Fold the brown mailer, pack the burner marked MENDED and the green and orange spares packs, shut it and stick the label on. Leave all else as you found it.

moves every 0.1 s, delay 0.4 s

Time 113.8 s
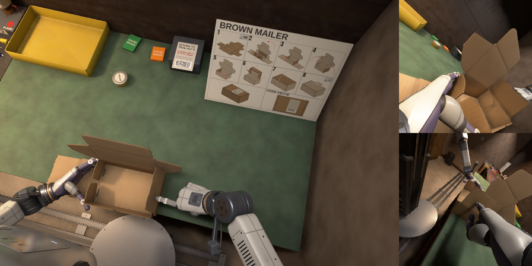C570 R495723271500600500404500527000t527583587i519648591m505541564r490538559l479537554e549648197 L420736289597508477477502403096t521532613i525367607m505357612r484364607l469376584e332686223

Ri511489511 Lt505496503i502493493
Ri508491509 Li502494493
Ri502495505 Lt504498501i502495493r500499499
Ri492502500 Li501499498
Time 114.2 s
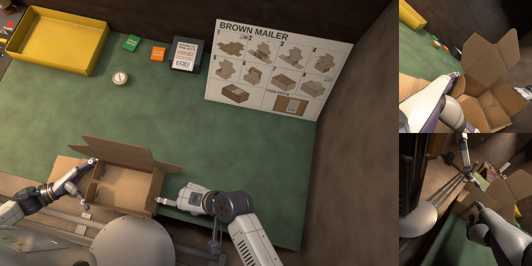C570 R495723271499600500404499527000t527583587i527645594m505541564r490538559l479537554e549648197 L420736289597508477477502403096t521532613i525367607m505357612r484364606l469376584e332686223

Ri489509492 Lt504500499i500502503
Ri489512487 Lt504500499i499504506
Ri489505493
Ri491504493 Lt504499501
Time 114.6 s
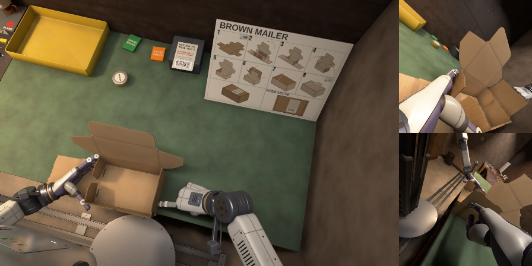C570 R495723271500600500404500527000t527583587i535635605m505541564r490538559l479537554e548648197 L420736288597508476476503403096t525529615i526358597m505355610r483362604l469376584e332686223

Ri498504493 Lt504500500
Ri507504494 Lt504501500
Ri513504495 Lt504500499
Ri513504494 Lt504500500i500503503
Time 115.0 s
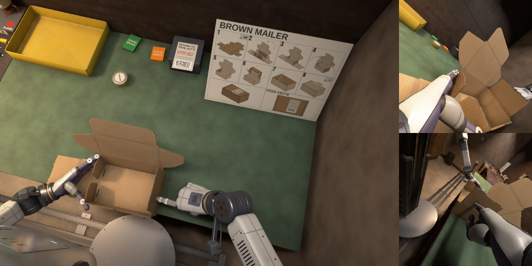C570 R495723271500600500404500527000t527583587i520644596m505541564r490538559l479537554e549648197 L420736288597508477476502403096t527530614i526358599m505354610r483361604l469376584e332686223

Ri513503494 Lt504499500
Ri510503494
Ri503503494
Rt497492512i493492511m501499507r500499507l501500506
